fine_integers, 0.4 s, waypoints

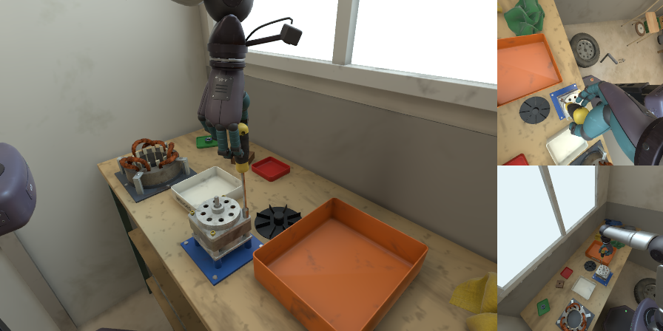R 506 -249 1126, 37 30 -88, -75 -46 -47, 43, tips 15 18 124, 24 76 125, 6 76 125, -10 40 66, -21 39 59. Base. Camera 221 -652 1360, 51 69 -51, 78 -62 -5
50560,-24908,112568,-23433,12786,-2504,4285,1486,1797,12391,2375,7579,12536,608,7584,12503,-956,3980,6598,-2136,3925,5944,0,0,0

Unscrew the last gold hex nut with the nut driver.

50434,-24745,112053,-15021,23344,-5369,4297,1500,1804,12393,2373,7590,12536,604,7582,12503,-961,3979,6609,-2137,3951,5951,-1,5,0
